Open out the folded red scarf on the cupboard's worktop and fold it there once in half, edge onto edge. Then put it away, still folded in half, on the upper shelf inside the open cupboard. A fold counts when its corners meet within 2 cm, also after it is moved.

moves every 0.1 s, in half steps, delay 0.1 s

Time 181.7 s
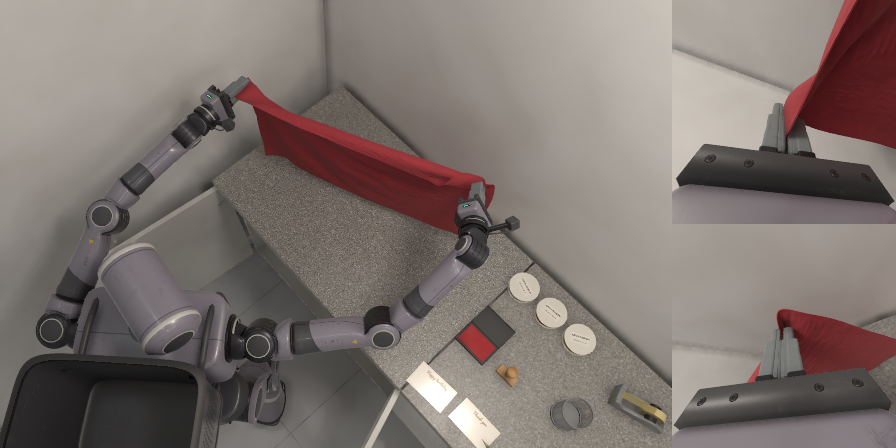C567 R582809405524531592550577461002e520835323 L432804483564502577512599488006e348820390

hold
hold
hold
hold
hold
R481534505496500499500 L479514494495498507500
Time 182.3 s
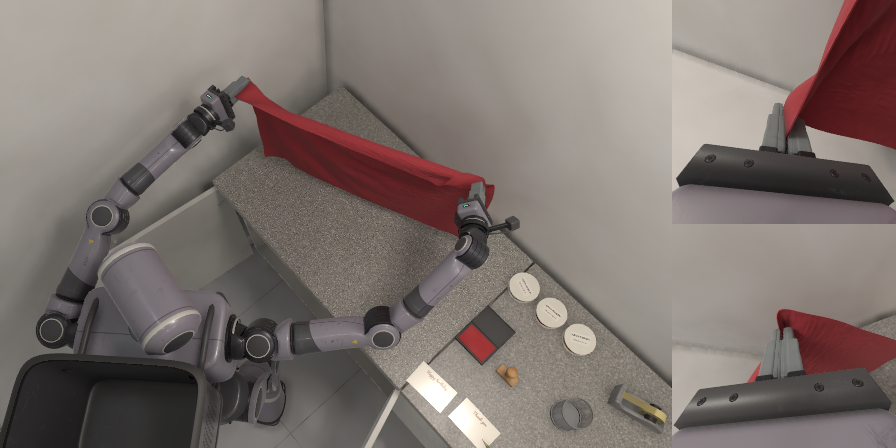C567 R582809405524531592550577461002e520835323 L432804483564502577512599488006e348820390

R464568508494498501500 L458532484489498514500
R456582498491494502500 L448544474484498519500
R458580486491494504500 L447552466480496521500e420468504
R465576469489494504500e495532440 L452560453480498521500e427466499
R470570454487494506500e490532443 L458564441480498521500
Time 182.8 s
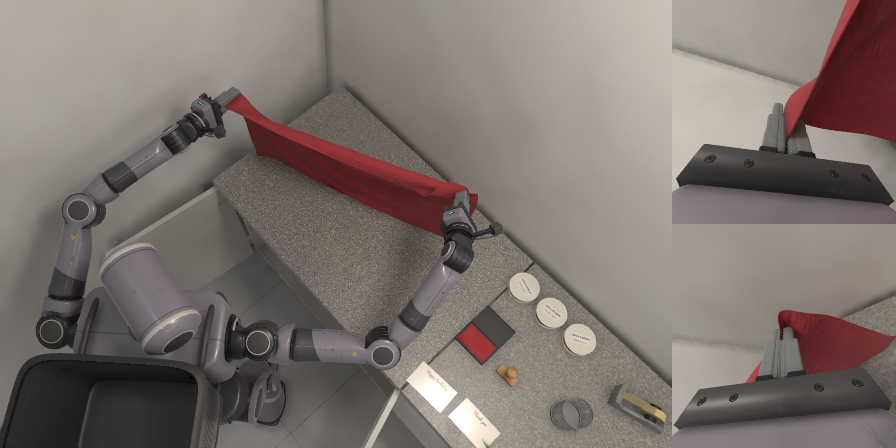C567 R574825405522536591551575458002e520842310 L423813478561517577500598478006e333814392

R474562444487496506500e490526445 L463564434478500520500
R479556439487496506500e486522445 L470562429478500520500
R479552435486496508500e483526448 L473564428478500518500
R479550435486496508500 L473566428478500518500
R477552437485496505500 L470566429476500518500
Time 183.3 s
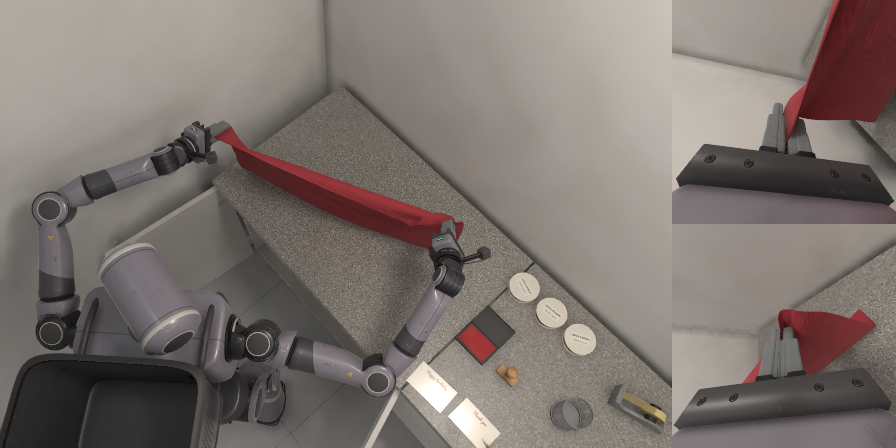C567 R567841391515546587549573452002e517850296 L415829461556541572484591461006e319808391

R475554438483496505500 L470564431476500518500
R473554438482494507500 L468566433476500518500
R473556438480494507500 L468568433476500518500
R473556438479494506500 L468566433477500516500
R473554438479494506500 L468566433477500516500
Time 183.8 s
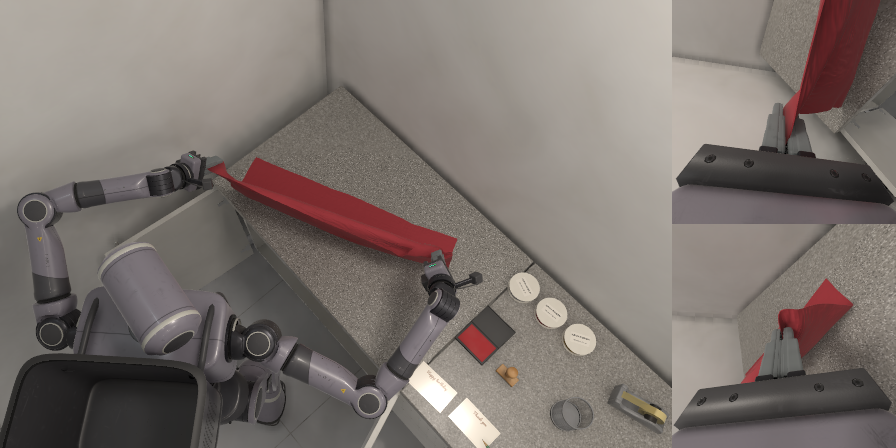C567 R560855375509559580547568444002e512854284 L407847443548563562470577444006e312806389

R473552436478494508500 L467566435477500516500
R471550438478494508500 L469568435479500516500e490500498
R471550438478496510500 L469566435479500516500e492500499
R471548438478496510500 L469564435481502515500e494504501
R471546438478496510500 L469566437481502515500
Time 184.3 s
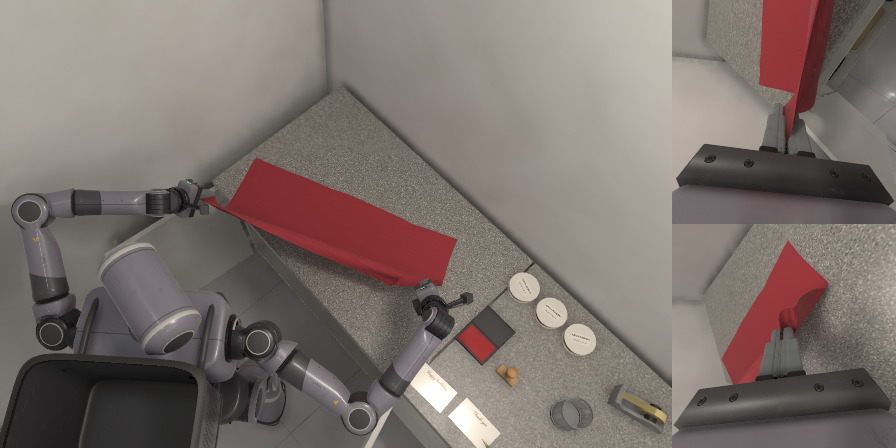C567 R552871358499575566545559433002e505855273 L398866424536581546459558430006e308807389

R471544438478496510500 L469566437481502513500
R471546438478498510500 L469564437483502513500
R470546440477498512500e482498478 L469564437483502515500
R472548440475496516500e488494486 L471566438483502515500
R476550445474496518500e495492493 L474564442483502513500
